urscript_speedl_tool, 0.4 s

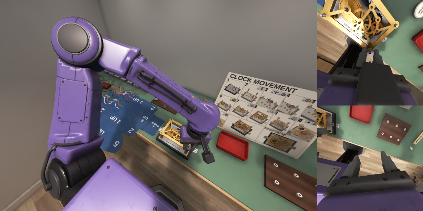R 379 223 60, 0 100 0, 100 0 -8, 62. L 127 442 183, 0 100 0, 100 0 -6, 23. Base. Head 32 46. Camera 538, 0 72 69, 100 0 0

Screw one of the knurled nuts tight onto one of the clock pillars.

speedl(in_tool([0.000, 0.000, 0.000, 0.00, 0.00, 0.00]), a=5) # right
rq_move(87) # right
speedl(in_tool([0.000, -0.001, 0.012, 0.00, 0.00, 0.00]), a=5) # left
rq_move(255) # left
set_base([0.000, 0.000, 0.000])
set_head([0.00, 0.00])
